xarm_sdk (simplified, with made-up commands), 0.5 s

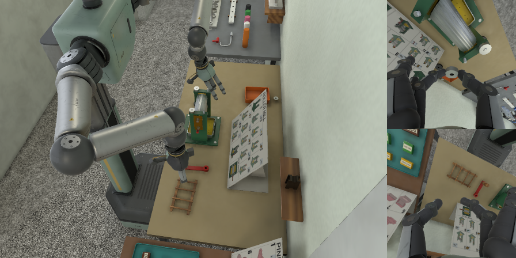R 392 -369 327, 0 0 -100, -46 89 0, 36, tips 0 -28 145, 23 102 129, 0 26 147, -23 102 129. L 442 129 308, 20 18 -96, -67 74 -1, 20, tips 0 21 144, 23 -77 145, 0 -18 146, -23 -77 145. Base. Camera 570 -893 1277, -13 61 -78, 99 16 -5
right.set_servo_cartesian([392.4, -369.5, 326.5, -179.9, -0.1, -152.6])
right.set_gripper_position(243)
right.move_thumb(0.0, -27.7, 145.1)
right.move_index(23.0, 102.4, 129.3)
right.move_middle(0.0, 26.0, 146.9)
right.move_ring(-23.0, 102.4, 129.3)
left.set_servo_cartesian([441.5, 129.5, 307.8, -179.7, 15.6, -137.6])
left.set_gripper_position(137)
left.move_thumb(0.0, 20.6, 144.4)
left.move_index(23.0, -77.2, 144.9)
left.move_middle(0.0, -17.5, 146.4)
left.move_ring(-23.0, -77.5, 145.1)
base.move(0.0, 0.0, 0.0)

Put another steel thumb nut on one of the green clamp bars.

right.set_servo_cartesian([391.9, -369.4, 326.3, -179.8, -0.1, -152.5])
right.move_thumb(0.0, -27.8, 144.5)
right.move_index(23.0, 102.4, 129.4)
right.move_middle(0.0, 26.0, 146.3)
right.move_ring(-23.0, 102.3, 129.6)
left.set_servo_cartesian([432.5, 40.5, 309.2, -179.9, 19.4, -122.1])
left.set_gripper_position(40)
left.move_thumb(0.0, 8.6, 140.0)
left.move_index(23.0, -78.0, 144.9)
left.move_middle(0.0, 1.0, 138.4)
base.move(-0.1, 0.1, 0.0)
